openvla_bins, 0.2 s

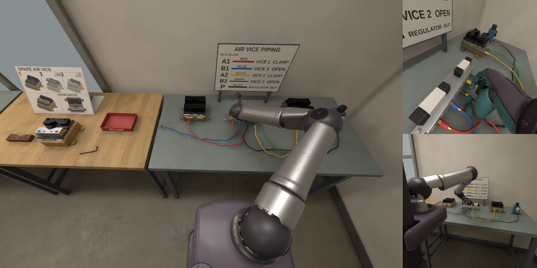R 278 -90 982, -5 22 97, 99 -10 7, 7, tips 17 32 106, 18 62 108, 7 44 70, -10 41 61, -22 40 55. Base. Head 2 54. Camera 822, 0 -59 -81

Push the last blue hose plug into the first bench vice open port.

92 128 123 128 114 109 16 128 128 128 129 127 128 128 128 129 128 128 129 128 128 128 128 128 128 128 128
